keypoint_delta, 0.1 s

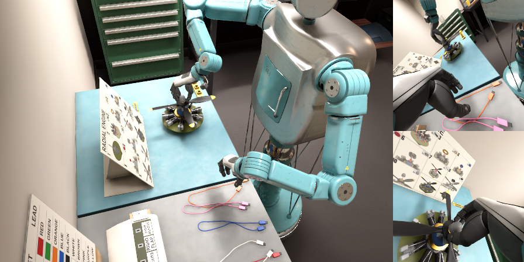R -48 819 979, -3 100 1, -96 -3 27, 29, tips 15 25 125, 21 69 126, 4 69 126. L 135 849 592, 0 100 0, 53 0 -85, 40, tips 15 -19 124, 21 -74 126, 4 -74 125. Base. Camera 962, 1 72 69, 100 -2 0

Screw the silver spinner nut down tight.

R501500503505500519495500468t500500500i499501499m500500500 L500500500500499500500499500t500500500i500500500m500500500 B500500500
